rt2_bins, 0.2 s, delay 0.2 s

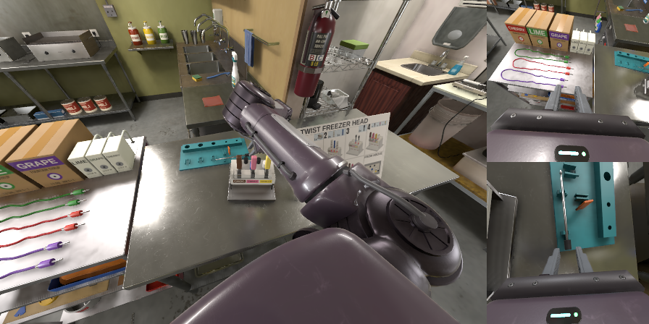R 583 -441 67, 42 14 -89, 85 -40 34, 31. L 417 426 408, 74 -19 -65, -25 -97 1, 26. Base. Head -37 47. Camera 119 -47 641, 54 -41 -73, -60 -80 0

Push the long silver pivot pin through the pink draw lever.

0 129 129 126 128 128 128 184 128 128 128 128 128 128 194 128 128 128 128 128
